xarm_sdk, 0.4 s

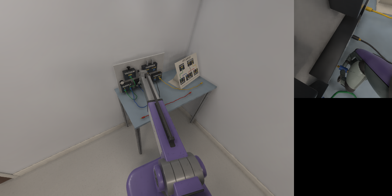R 874 -92 47, 26 60 -75, 15 -80 -59, 0, tips 17 36 104, 19 57 103, 7 33 70, -8 28 64, -17 31 57. Base. Camera 31 140 775, 65 -26 -72, -37 -93 0
arm.set_servo_cartesian([874.4, -92.2, 47.4, -142.1, -17.2, -2.4])
arm.set_gripper_position(0)
arm.move_thumb(17.1, 36.2, 104.3)
arm.move_index(19.1, 57.4, 103.0)
arm.move_middle(7.0, 32.5, 69.7)
arm.move_ring(-8.1, 28.5, 63.9)
arm.move_little(-17.3, 31.2, 56.5)
base.move(0.0, 0.0, 0.0)

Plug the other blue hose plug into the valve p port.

arm.set_servo_cartesian([881.1, -87.3, 47.6, -142.2, -17.2, -2.2])
arm.set_gripper_position(3)
arm.move_thumb(21.6, 57.9, 89.2)
arm.move_index(24.1, 37.5, 87.0)
arm.move_middle(7.0, 32.7, 69.6)
arm.move_ring(-7.7, 28.9, 62.9)
arm.move_little(-16.8, 31.4, 57.0)
base.move(0.0, 0.1, 0.0)
